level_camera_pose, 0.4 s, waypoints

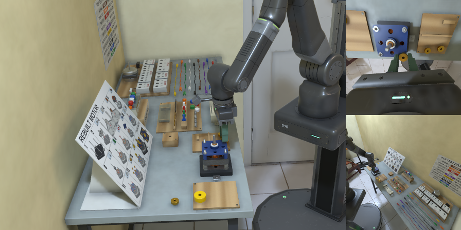R 111 721 1158, 0 100 0, -8 0 100, 24. Base. Camera 826, -4 47 88, 100 9 0
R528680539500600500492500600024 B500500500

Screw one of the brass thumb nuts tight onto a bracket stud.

R528680539500600500572500569014 B501500500
